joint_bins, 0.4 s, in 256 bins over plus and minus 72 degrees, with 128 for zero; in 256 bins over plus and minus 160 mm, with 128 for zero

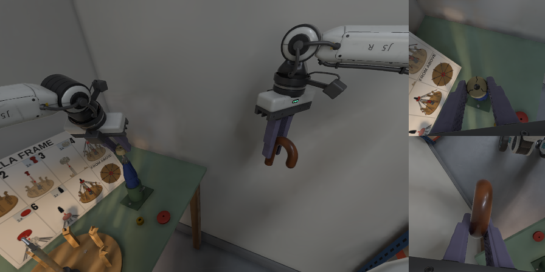R joints -25 116 35 109 -66 89 -148, 390 -372 305, 0 0 -100, 0 100 0, 22. L joints 105 7 -109 60 -82 57 30, 672 -9 255, 44 -20 -87, -41 -91 0, 35. Torso joints 372. Base. Camera 149 -41 600, 74 -39 -56, -46 -89 0

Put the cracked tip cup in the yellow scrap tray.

128 128 128 128 128 128 128 0 130 128 130 127 130 131 126 63 128 128 128 128
